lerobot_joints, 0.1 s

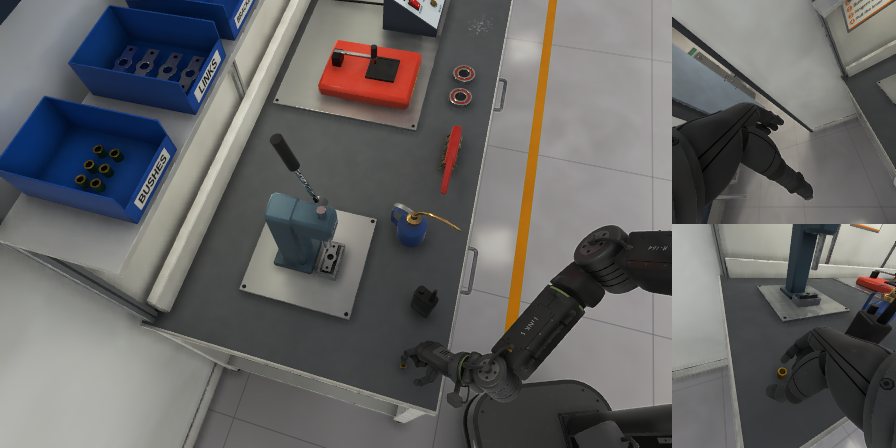R joints 2 30 -43 93 -27 -64 135, 457 -223 48, 49 23 -84, 43 -91 0, 22, tips 12 15 105, 13 64 105, 5 37 62, -8 34 56, -18 33 50. L joints 140 13 -114 98 101 -68 79, 498 -21 582, 0 0 -100, -100 0 0, 81, tips 13 10 103, 18 -89 104, 3 -89 105, -11 -90 102, -24 -88 86. Torso joints 888. Camera 566 -98 1058, 2 -44 -90, -99 8 -6
{"right_j1.pos": 1.9, "right_j2.pos": 30.0, "right_j3.pos": -43.1, "right_j4.pos": 93.3, "right_j5.pos": -26.9, "right_j6.pos": -64.3, "right_j7.pos": 135.1, "right_grip.pos": 28, "right_thumb_x.pos": 12.4, "right_thumb_y.pos": 15.3, "right_thumb_z.pos": 104.8, "right_index_x.pos": 12.6, "right_index_y.pos": 63.8, "right_index_z.pos": 105.5, "right_middle_x.pos": 5.3, "right_middle_y.pos": 36.7, "right_middle_z.pos": 62.3, "right_ring_x.pos": -8.3, "right_ring_y.pos": 33.8, "right_ring_z.pos": 55.6, "right_little_x.pos": -17.8, "right_little_y.pos": 32.8, "right_little_z.pos": 50.1, "left_j1.pos": 140.4, "left_j2.pos": 13.3, "left_j3.pos": -114.0, "left_j4.pos": 97.6, "left_j5.pos": 101.1, "left_j6.pos": -68.1, "left_j7.pos": 79.4, "left_grip.pos": 100, "left_thumb_x.pos": 12.6, "left_thumb_y.pos": 10.3, "left_thumb_z.pos": 103.3, "left_index_x.pos": 17.7, "left_index_y.pos": -89.0, "left_index_z.pos": 104.3, "left_middle_x.pos": 3.3, "left_middle_y.pos": -89.5, "left_middle_z.pos": 105.3, "left_ring_x.pos": -10.5, "left_ring_y.pos": -90.1, "left_ring_z.pos": 102.1, "left_little_x.pos": -23.7, "left_little_y.pos": -87.9, "left_little_z.pos": 85.8, "t1.pos": 887.7}

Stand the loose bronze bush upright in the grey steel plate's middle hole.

{"right_j1.pos": 2.2, "right_j2.pos": 30.3, "right_j3.pos": -42.8, "right_j4.pos": 91.8, "right_j5.pos": -26.6, "right_j6.pos": -62.7, "right_j7.pos": 135.4, "right_grip.pos": 23, "right_thumb_x.pos": 12.4, "right_thumb_y.pos": 19.3, "right_thumb_z.pos": 104.8, "right_index_x.pos": 12.6, "right_index_y.pos": 59.8, "right_index_z.pos": 105.5, "right_middle_x.pos": 6.0, "right_middle_y.pos": 36.7, "right_middle_z.pos": 62.5, "right_ring_x.pos": -7.6, "right_ring_y.pos": 33.9, "right_ring_z.pos": 55.5, "right_little_x.pos": -17.2, "right_little_y.pos": 32.7, "right_little_z.pos": 49.7, "left_j1.pos": 140.4, "left_j2.pos": 13.3, "left_j3.pos": -114.0, "left_j4.pos": 97.6, "left_j5.pos": 101.1, "left_j6.pos": -68.1, "left_j7.pos": 79.4, "left_grip.pos": 100, "left_thumb_x.pos": 12.6, "left_thumb_y.pos": 10.3, "left_thumb_z.pos": 103.3, "left_index_x.pos": 17.7, "left_index_y.pos": -89.0, "left_index_z.pos": 104.3, "left_middle_x.pos": 3.3, "left_middle_y.pos": -89.5, "left_middle_z.pos": 105.3, "left_ring_x.pos": -10.5, "left_ring_y.pos": -90.1, "left_ring_z.pos": 102.1, "left_little_x.pos": -23.7, "left_little_y.pos": -87.9, "left_little_z.pos": 85.7, "t1.pos": 887.7}
